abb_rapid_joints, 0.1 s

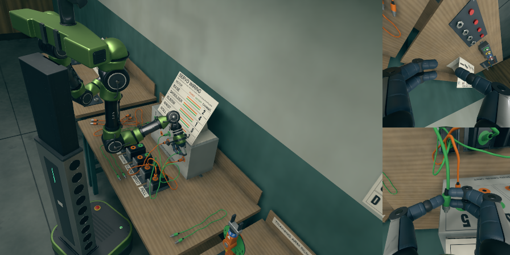R joints 27 -9 120 -40 -97 -106, 354 -440 233, 8 -4 -100, 33 94 -1, 6, tips 0 -12 127, 12 11 130, -12 12 130. L joints 6 13 104 -62 -97 -87, 572 421 344, 33 42 -85, -37 88 29, 30, tips 0 24 129, 12 -23 131, -12 -23 131. Torso joints 824. Base. Camera -696 -1148 1359, 69 43 -59, 59 -80 11
T_ROB_R: MoveAbsJ [27.4,-9.0,119.8,-39.6,-96.8,-105.8], vmax, fine, tool0;
T_ROB_R: g_MoveTo 6.0;
T_ROB_R: Set_thumb [0.0,-11.6,126.5];
T_ROB_R: Set_index [11.5,11.5,130.2];
T_ROB_R: Set_middle [-11.5,11.6,130.3];
T_ROB_L: MoveAbsJ [5.8,13.4,104.1,-62.4,-96.9,-87.5], vmax, fine, tool0;
T_ROB_L: g_MoveTo 29.6;
T_ROB_L: Set_thumb [0.0,23.9,129.3];
T_ROB_L: Set_index [11.5,-22.6,130.5];
T_ROB_L: Set_middle [-11.5,-23.2,130.8];
Set_torso [824.0];
Set_base [0.0,0.0,0.0];

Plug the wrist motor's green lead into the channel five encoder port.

T_ROB_R: MoveAbsJ [21.7,-10.0,115.8,-38.8,-92.9,-101.8], vmax, fine, tool0;
T_ROB_R: g_MoveTo 0.0;
T_ROB_R: Set_thumb [0.0,4.7,115.2];
T_ROB_R: Set_index [11.5,-3.7,121.1];
T_ROB_R: Set_middle [-11.5,-3.6,121.3];
T_ROB_L: g_MoveTo 30.0;
T_ROB_L: Set_thumb [0.0,23.8,129.3];
T_ROB_L: Set_index [11.5,-22.8,130.6];
T_ROB_L: Set_middle [-11.5,-23.3,130.9];
Set_base [0.1,0.1,0.0];
